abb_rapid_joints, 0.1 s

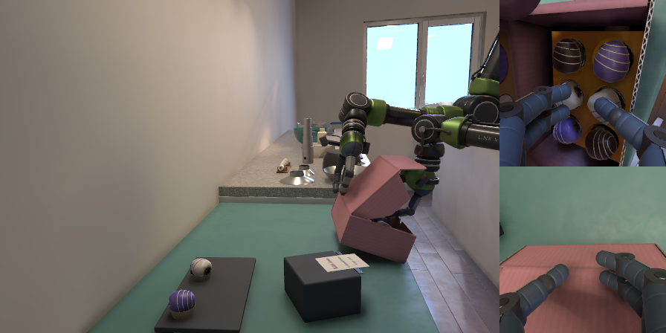R joints -13 15 86 49 -83 92, 583 -2 150, 21 21 -96, 15 -97 -18, 29, tips 0 -23 145, 12 22 147, -12 24 147. L joints -40 -2 98 -3 -92 42, 473 -17 91, 70 2 -71, -71 -2 -70, 24, tips 0 20 145, 12 -20 147, -12 -20 146. Torso joints 785. Base. Camera 608 980 394, 22 -96 -18, -98 -21 -4
T_ROB_R: MoveAbsJ [-12.5,15.0,85.6,49.4,-83.4,91.6], vmax, fine, tool0;
T_ROB_R: g_MoveTo 29.0;
T_ROB_R: Set_thumb [0.0,-23.0,145.4];
T_ROB_R: Set_index [11.5,21.9,146.9];
T_ROB_R: Set_middle [-11.5,24.2,147.1];
T_ROB_L: MoveAbsJ [-40.3,-1.5,97.5,-3.2,-92.3,41.8], vmax, fine, tool0;
T_ROB_L: g_MoveTo 23.5;
T_ROB_L: Set_thumb [0.0,20.4,145.4];
T_ROB_L: Set_index [11.5,-20.1,146.9];
T_ROB_L: Set_middle [-11.5,-20.3,146.0];
Set_torso [785.5];
Set_base [0.0,0.0,0.0];

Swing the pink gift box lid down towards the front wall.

T_ROB_R: MoveAbsJ [-12.2,18.3,79.4,49.9,-83.9,92.6], vmax, fine, tool0;
T_ROB_R: g_MoveTo 26.1;
T_ROB_R: Set_thumb [0.0,-23.5,145.4];
T_ROB_R: Set_index [11.5,22.1,146.9];
T_ROB_R: Set_middle [-11.5,18.2,146.1];
T_ROB_L: MoveAbsJ [-38.2,0.8,95.8,-0.8,-95.5,39.9], vmax, fine, tool0;
T_ROB_L: g_MoveTo 25.9;
T_ROB_L: Set_thumb [0.0,23.6,146.5];
T_ROB_L: Set_index [11.5,-19.9,147.0];
T_ROB_L: Set_middle [-11.5,-20.1,146.1];
Set_base [0.0,0.1,0.0];
